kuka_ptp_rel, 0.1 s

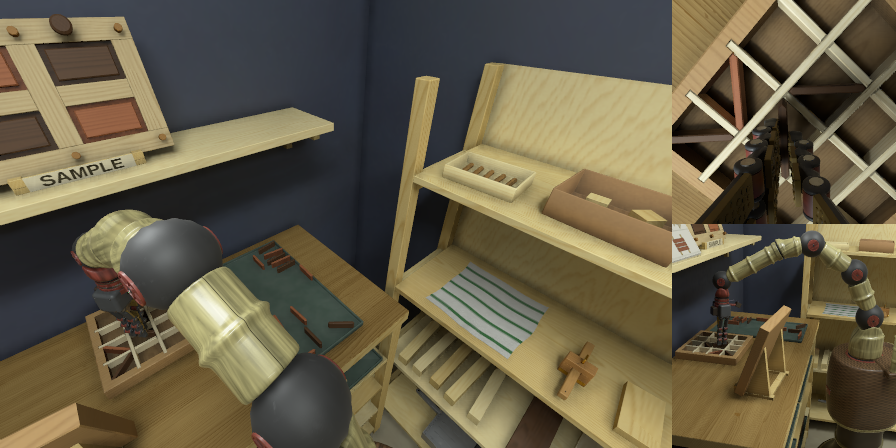R joints 7 25 24 71 2 58 -32, 715 -76 67, 5 2 -100, 41 -91 0, 7. Torso joints 123. Base. Camera 22 115 771, 38 -71 -59, -88 -48 1

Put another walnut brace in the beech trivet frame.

PTP_REL {A1 -0.27, A2 0.67, A3 -0.22, A4 -0.59, A5 -0.66, A6 0.75, A7 0.57}
GRIP(0.3)
